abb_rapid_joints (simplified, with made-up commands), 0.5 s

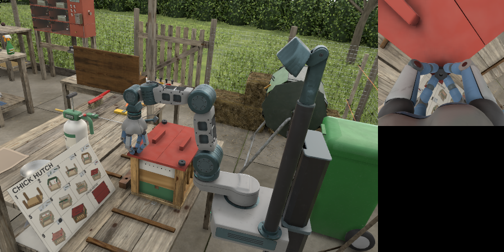R joints -2 5 4 100 -1 76 -87, 565 -9 260, 0 0 -100, 10 100 0, 23, tips 0 -21 157, 21 0 157, 0 21 157, -21 0 157. Torso joints 584. Base. Camera 117 1011 950, 18 -87 -45, -97 -24 8
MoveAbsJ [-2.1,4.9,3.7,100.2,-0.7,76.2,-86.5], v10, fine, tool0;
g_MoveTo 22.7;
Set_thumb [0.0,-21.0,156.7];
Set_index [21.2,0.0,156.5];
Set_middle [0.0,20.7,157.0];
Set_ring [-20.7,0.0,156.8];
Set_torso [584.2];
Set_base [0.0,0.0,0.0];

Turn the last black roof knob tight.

MoveAbsJ [-9.8,16.1,4.4,99.3,-0.8,76.2,-32.6], v100, fine, tool0;
g_MoveTo 7.7;
Set_thumb [0.0,5.0,141.1];
Set_index [-14.0,0.0,132.1];
Set_middle [0.0,-15.6,131.5];
Set_ring [15.4,0.0,131.4];
